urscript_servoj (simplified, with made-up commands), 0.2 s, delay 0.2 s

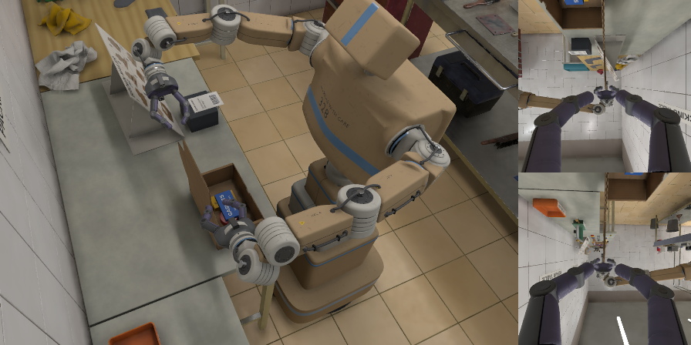R joints 106 24 -103 35 -56 78 -46, 546 -153 303, -1 93 -37, -100 1 3, 25, tips 0 -21 146, 0 21 146. L joints 106 20 -108 28 -58 84 -50, 547 153 304, -1 -93 -38, 100 -1 -2, 27, tips 0 22 146, 0 -21 146. Torso joints 483. Base. Camera 741 679 1189, -30 -52 -80, -90 44 5
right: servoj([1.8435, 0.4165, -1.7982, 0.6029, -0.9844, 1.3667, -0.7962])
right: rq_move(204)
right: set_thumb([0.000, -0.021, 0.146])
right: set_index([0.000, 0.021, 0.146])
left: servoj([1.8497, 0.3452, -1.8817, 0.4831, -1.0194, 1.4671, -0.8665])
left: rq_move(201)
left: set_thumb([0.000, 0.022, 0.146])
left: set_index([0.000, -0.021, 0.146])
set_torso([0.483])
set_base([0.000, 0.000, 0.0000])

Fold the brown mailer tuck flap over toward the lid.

right: servoj([1.8046, 0.3829, -1.6919, 0.6068, -1.0565, 1.2652, -0.8417])
right: rq_move(211)
right: set_index([0.000, 0.019, 0.147])
left: servoj([1.8201, 0.2921, -1.8064, 0.4484, -1.1148, 1.3988, -0.9442])
left: rq_move(234)
left: set_thumb([0.000, 0.013, 0.143])
left: set_index([0.000, -0.008, 0.142])
set_base([0.000, 0.000, -0.0005])
